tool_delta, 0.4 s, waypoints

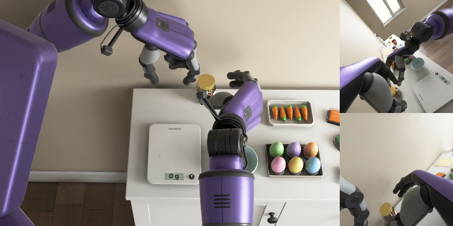R 143 1260 932, -39 59 71, 88 0 48, 90, tips 27 24 218, 41 140 219, 11 140 219, -17 70 116, -37 69 104. L -7 1160 893, 0 100 0, -100 0 5, 43, tips 26 -34 217, 26 -130 219, 11 -76 130, -17 -70 116, -37 -68 105. Camera 1405, -1 83 55, 100 1 0

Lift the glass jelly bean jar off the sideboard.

R492500578501501501501t500500500i500501500m500500500r500500501l500500500 L500500500t500500500i500500500m500500500r500500500l500500500
